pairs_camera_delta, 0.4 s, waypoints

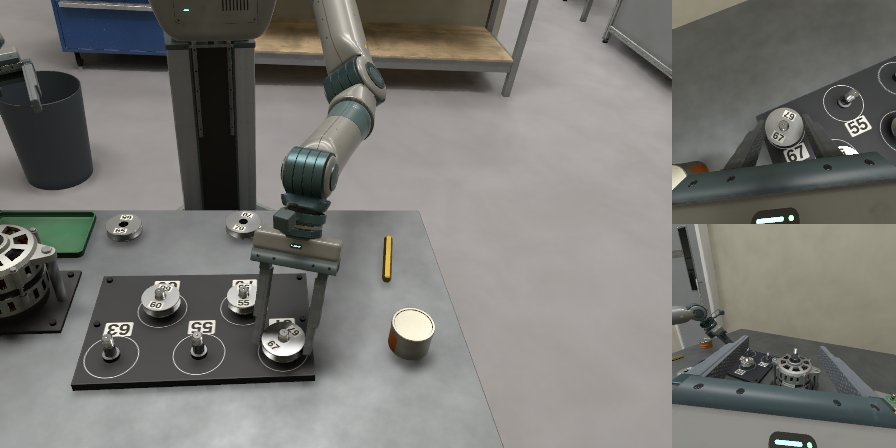R -550 -175 878, 46 64 -61, -89 32 -33, 128. L -81 178 847, -16 98 12, -98 -17 8, 67. Camera 718, 8 -77 -63

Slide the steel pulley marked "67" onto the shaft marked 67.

R: position x=+0 y=+0 z=+0 rotation rx=-0.1 ry=+0.0 rz=+0.0 | L: position x=+0 y=+1 z=+1 rotation rx=-0.2 ry=+0.4 rz=+0.3 grip=+18
